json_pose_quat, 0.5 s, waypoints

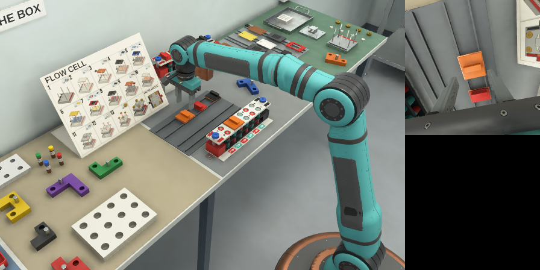R 776 273 81, 0 0 -100, 95 31 0, 52. Camera -273 859 1030, 62 -40 -68, -51 -86 3
{"arm": {"position": [0.776, 0.273, 0.081], "rotation": [0.000, 0.587, 0.810, -0.001], "gripper": 0.052}}

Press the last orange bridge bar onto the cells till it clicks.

{"arm": {"position": [0.776, 0.273, 0.032], "rotation": [0.000, 0.583, 0.812, -0.001]}}
